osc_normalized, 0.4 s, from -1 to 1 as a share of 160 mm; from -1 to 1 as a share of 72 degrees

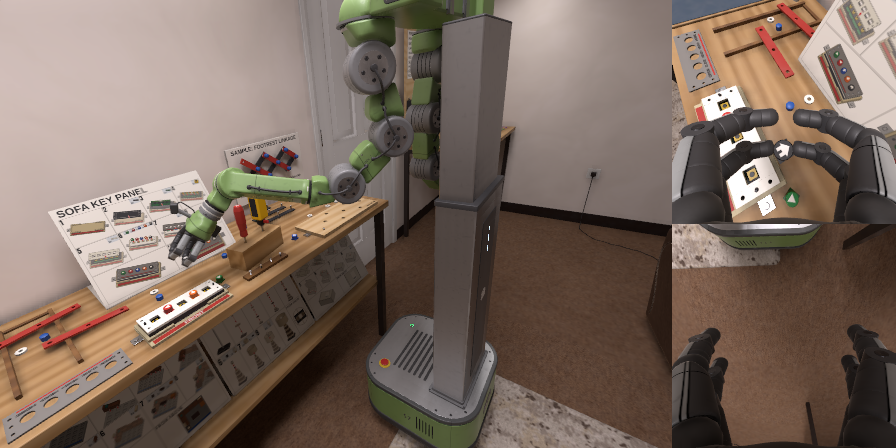R 67 -422 609, -1 0 -100, 100 -1 -1, 126, tips 18 -74 147, 18 74 147, -18 74 147, -18 -74 147. L 480 637 937, 36 64 -68, 87 -49 0, 12, tips 18 15 129, 18 -13 129, -18 -17 130, -18 16 130. Base. Camera -319 890 1330, 59 -68 -43, -78 -62 -9

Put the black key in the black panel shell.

[0.000, 0.000, 0.000, 0.000, 0.000, 0.000, -1.00, 0.000, 0.000, 0.000, 0.000, 0.000, 0.000, 0.000, 0.000, 0.000, 0.000, 0.000, 0.000, -0.268, -0.010, -0.214, -0.002, -0.002, -0.025, 0.81, 0.000, 0.000, 0.000, 0.000, 0.000, 0.000, 0.000, 0.000, 0.000, 0.000, 0.000, 0.000, 0.000, 0.000, 0.000]
